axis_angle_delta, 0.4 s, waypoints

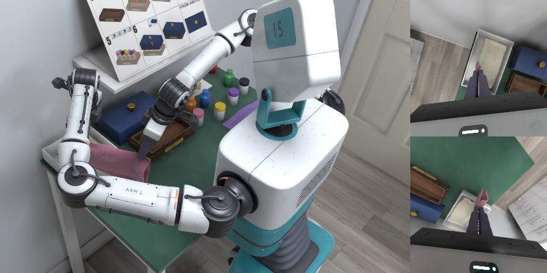R 407 126 202, 27 20 -94, -43 90 7, 3. L 576 206 202, 20 0 -98, 41 -91 9, 4. Base. Camera -265 753 1194, 42 -58 -70, -76 -64 8

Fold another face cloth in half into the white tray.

right position: 4.2 4.4 -0.1; rotation: 0.48 -0.12 -0.87 13.0; gripper: 0.0
left position: 5.6 0.6 0.0; rotation: 0.23 -0.34 -0.91 12.7; gripper: 0.0
base: 0.0 0.0 0.0
